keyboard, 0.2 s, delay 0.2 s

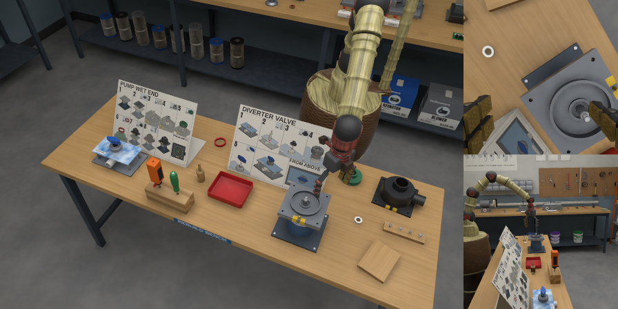R 327 1027 812, -1 100 -1, -84 -1 -55, 116. Base. Camera 1259, -1 72 69, 100 2 0

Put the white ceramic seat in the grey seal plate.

> d44 f13 w4 e4 x51
